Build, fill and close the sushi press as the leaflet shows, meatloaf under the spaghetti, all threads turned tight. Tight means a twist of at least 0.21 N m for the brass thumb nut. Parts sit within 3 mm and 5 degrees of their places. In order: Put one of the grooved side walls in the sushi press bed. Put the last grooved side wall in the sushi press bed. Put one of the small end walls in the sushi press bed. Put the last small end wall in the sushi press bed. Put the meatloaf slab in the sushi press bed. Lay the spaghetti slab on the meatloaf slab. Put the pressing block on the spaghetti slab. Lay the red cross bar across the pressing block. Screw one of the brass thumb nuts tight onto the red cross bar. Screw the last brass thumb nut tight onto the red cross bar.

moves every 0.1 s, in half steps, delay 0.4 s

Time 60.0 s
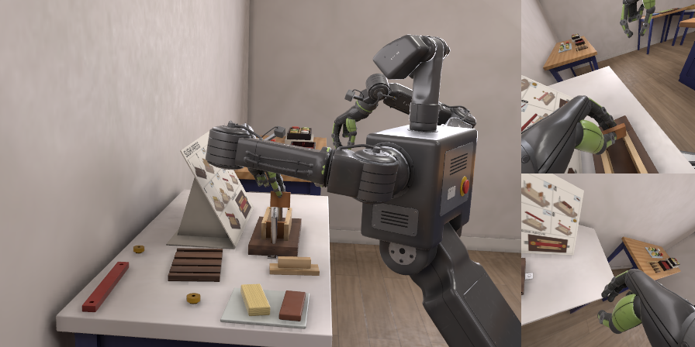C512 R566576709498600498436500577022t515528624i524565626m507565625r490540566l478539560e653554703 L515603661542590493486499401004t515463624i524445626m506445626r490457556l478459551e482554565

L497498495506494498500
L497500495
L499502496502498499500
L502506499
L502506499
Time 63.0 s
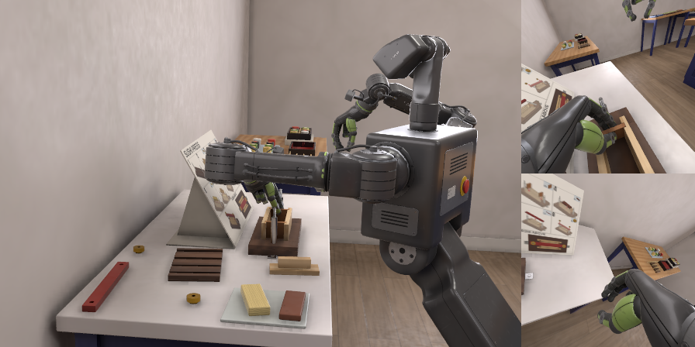C512 R566576709498600498436500577022t515528624i524565626m507565625r490540566l478539560e654554703 L514616661544590497489502401004t515463624i524445626m506445626r490457556l478459551e481563564

L501498497t500497499i500502499m499501499
L501496497t500501500i500499500m499499500
Lt500503500i500496500m500497500
L501492497t500505500i500495500m500495500e501490502
L501480497t500505500i500494500m500494500r500502504l500500503
L503462498t500502500l500501503
L502438496i500498500m500498500r500502507l501502506
L501424497l500501504
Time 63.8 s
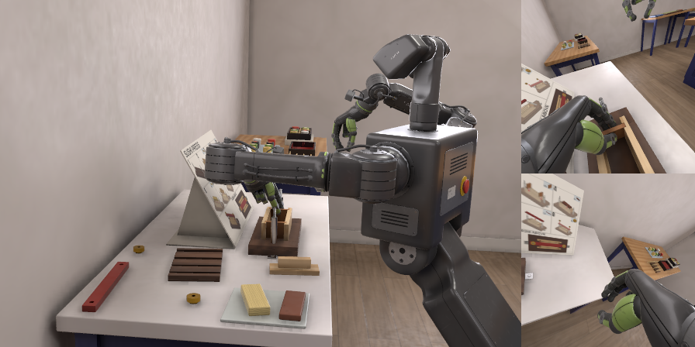C512 R566576709498600498436501577022t515528624i524565626m507565625r490540566l478539560e654554703 L514616661544590497489502401007t515465625i524443626m506443626r490457556l478459551e481563564

L501422497r500500504l500500503e504456499
L502428496r500500502l500500502
L501444497r500500502
L501460497r500500502
L501476497l501500501
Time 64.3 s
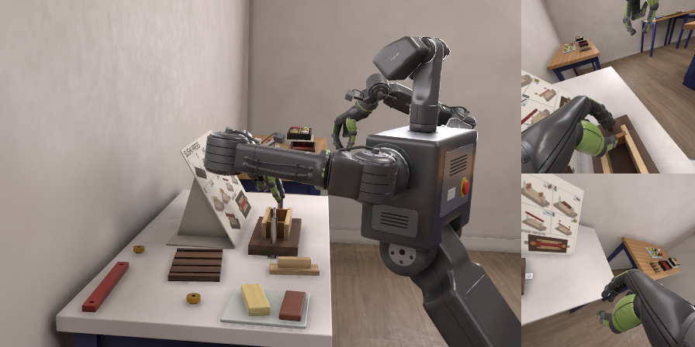C512 R566576709498600498436500577022t515528624i524565626m507565625r490540566l478539560e653555703 L514604661544590497489502401016t515469625i524437626m506437626r490460563l478460557e481556563

hold
hold
B499500501
B493497510
B481492527
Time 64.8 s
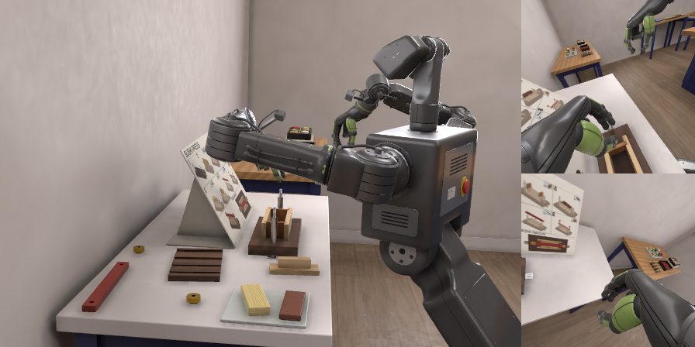C512 R566576709498600498436501577022t515528624i524565626m507565625r490540566l478539560e654554703 L514591661544590497489502401016t515469625i524437626m506437626r490459566l478461559e482549563

B468487545
B460483555
B456481559
B459482556
B467486547
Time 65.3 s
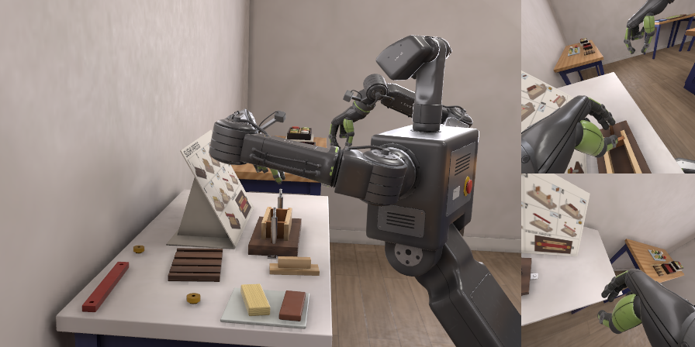C512 R564576706499600498432501573022t515528624i524565626m507565625r490540566l478539560e653554704 L514592656544590499494502400016t515469625i524437626m506437626r490459566l479460559e487549558

B479491530
hold
hold
hold
hold
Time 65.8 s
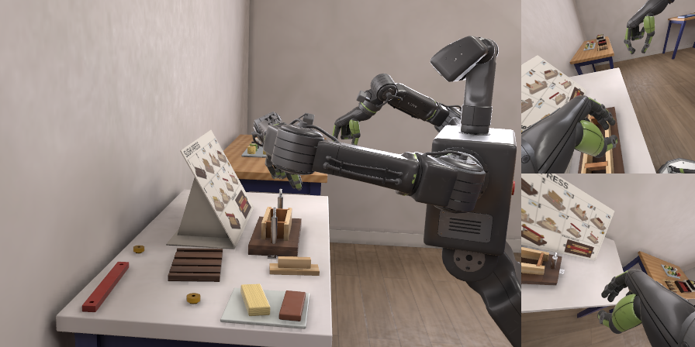C512 R565575693498600498419500559022t515528624i524565626m507565625r490540566l478539560e649554709 L526590634543590508514502401016t515469625i524437626m506437626r490459566l479460559e517549532

hold
hold
hold
hold
hold
